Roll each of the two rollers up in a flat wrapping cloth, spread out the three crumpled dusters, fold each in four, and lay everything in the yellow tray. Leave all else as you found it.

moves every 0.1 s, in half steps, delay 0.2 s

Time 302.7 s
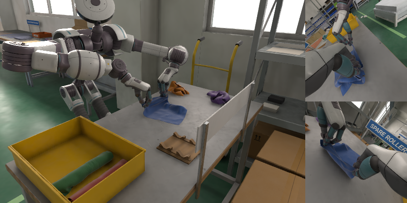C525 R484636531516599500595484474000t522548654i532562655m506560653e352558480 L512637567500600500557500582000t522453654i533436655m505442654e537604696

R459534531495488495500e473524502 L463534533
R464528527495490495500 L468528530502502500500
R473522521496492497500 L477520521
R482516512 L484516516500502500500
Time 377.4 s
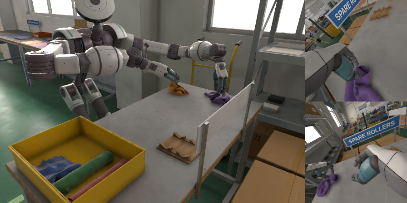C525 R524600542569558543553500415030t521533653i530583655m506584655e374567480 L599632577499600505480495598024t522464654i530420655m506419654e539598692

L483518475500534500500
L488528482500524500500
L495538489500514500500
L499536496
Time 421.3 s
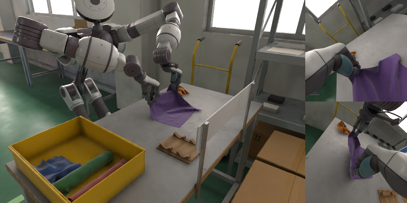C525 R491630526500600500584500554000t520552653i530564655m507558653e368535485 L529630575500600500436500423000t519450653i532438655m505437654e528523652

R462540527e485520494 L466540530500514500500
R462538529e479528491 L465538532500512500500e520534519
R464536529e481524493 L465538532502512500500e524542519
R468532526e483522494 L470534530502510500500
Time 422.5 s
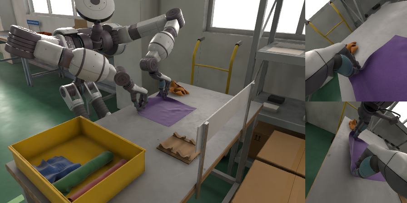C525 R475646539500600500583500555000t520552653i530564655m507558653e360543482 L514646588500600500423500436000t518450653i532438655m505437654e533533656

hold
Rt505528488m500494496 Lt506469487i496520491
R495504495500498502500t504517493i500489496m500501499 L501504504t505480492i497510496m501502498
R489506494t502497498i500505499m499517503 L503506510500502500500t504501498i498491501m501489500
R483508492500496500500t502485500i500516500m499521502 L504508517500506500500t503516500i499481501m501483501
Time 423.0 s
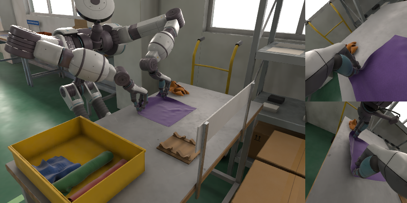C525 R475646539500600500583500555000t520552653i530564655m507558653e360544482 L514646588500600500423500436000t519450653i532438655m505437654e533533657

R477508491t501480501i499516498m500516501 L503508523500508500500t503518500i499480499m500482500
R473506490500496500500t500482501i500514499m500511499 L500508526502512500500t501516501i499485499m500489501e509512525
R471502492500496500500t499492501i500505500e462524497 L500504528502514500500t500506500i499494499e513514538
R471500492500494500500t500498500i500501500e456536496 L500502530500514500500i500499500e514518544
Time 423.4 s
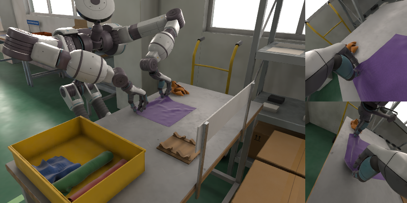C525 R472647537500600500582500557018t522540653i530578655m506578655e356546482 L514647591500600500421500439020t521462653i531422655m506421654e534533660

R469500492t500501500e458532496 L500500528500514500500i500501500e512518544
R471496492500496500500 L499492524500514500500
R475490494500496502500 L500482516500514500500
R482480496 L499474510500512500500
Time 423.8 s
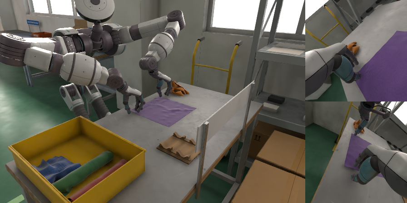C525 R466648535500600500580500560031t522532653i530583654m506584654e347552481 L514648597500600500415500447031t521468653i530416655m506416655e536537668

R490474497 L499472504500512500500
R499470494500500500500 L503472496500512500500
R505470493 L507474491500514500500
R511472491500502500500 L508476489500516500500
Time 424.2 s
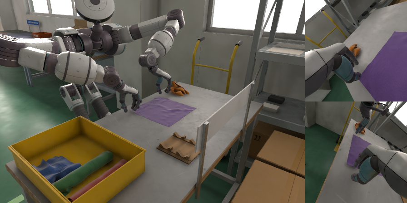C525 R462644534500600500579500561030t522533653i530583654m506584654e342552481 L514643599500600500410500456031t521468653i530417655m506416655e536534674

R516474490 L508474487500518500500e501500522
R516474490500502500500 L508474485500518500500e505510525
R516474490500504500500 L508478487500516500500e505512523
R514476490 L508480487500514500500
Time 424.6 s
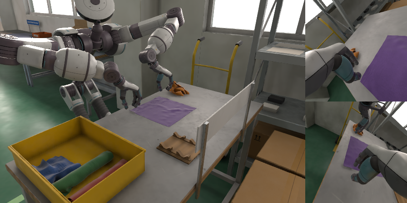C525 R464638532500600500580500560030t522533653i530583654m506584654e341550482 L515638597500600500406500466031t521468653i530417655m506416655e535532678

R511480491500502500500 L507482491500514500500
R507486495 L505486493498510500500
R505492497 L503490494498506500500
R502496498
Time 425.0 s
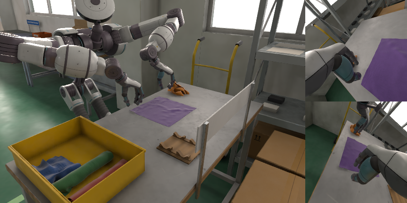C525 R466634531500600500581500559030t522533653i530583654m506584654e342549482 L517634595500600501403500476031t521468653i530417655m506416655e536533682

hold
R500500498
hold
L500500500500502500500t500502500i500498500m500498500
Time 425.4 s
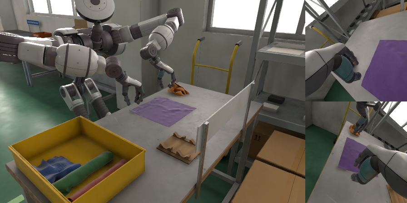C525 R467632530500600500581500559030t522533653i530583654m506584654e343548482 L517632594500600500402500479031t521468653i530417655m506416655e535533683

L503502496500506500500t500505500i500494500m500495500
L505504491500512500500t500509500i500491500m500492500
L510508483500520500500m500493500
L513508478500526500500e508524515
L516508474500530500500e511534522
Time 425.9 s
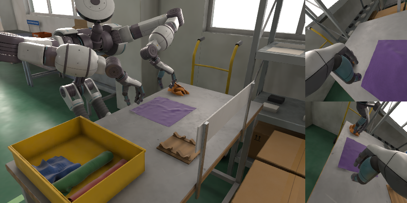C525 R467632530500600500581500559030t522533653i530583654m506584654e343548482 L518632593500600500401500484041t521473653i530411655m506411655e536533683

L518510474500532500500e509534521
L518512474498532500500e505518523
L518510472498532502500
L516508472498532502500
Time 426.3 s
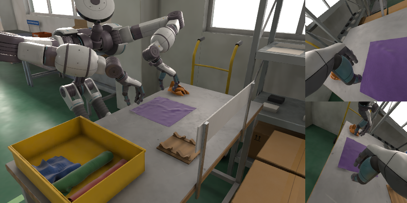C525 R467632530500600500581500559030t522533653i530583654m506584654e343548482 L521634588500600501400500505049t521477653i530407655m506407655e537538686

L516508472498534500500
L518510472498534500500
L518510472498532500500e500504514
L518510472498532502500
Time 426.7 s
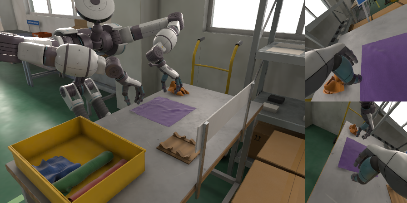C525 R467632530500600500581500559030t522533653i530583654m506584654e343548482 L525636582500600501404500528049t521477653i530407655m506407655e538541690

R500500500 L518508472498532500500
L515508476500530500500
L513506482500524500500
L510504485498518502500
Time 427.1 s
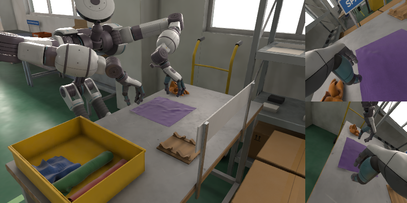C525 R467632530500600500581500559030t522533653i530583654m506584654e343548482 L528638577500600501412500547049t521477653i530407655m506407655e538542693

L505504491498512502500
L503502494
hold
hold
